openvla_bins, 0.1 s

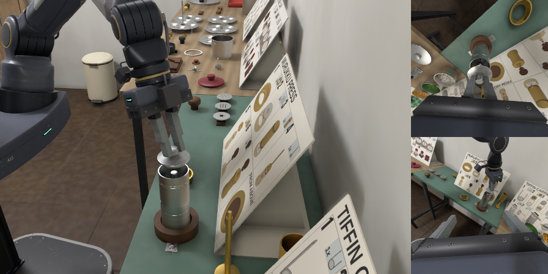R -378 -46 638, 87 28 40, 38 11 -92, 110. L -59 19 693, 24 94 25, 73 -35 59, 17. Base. Camera 567, 0 -86 -51

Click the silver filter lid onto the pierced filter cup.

128 128 128 128 128 128 255 128 129 129 128 128 128 1 128 128 128
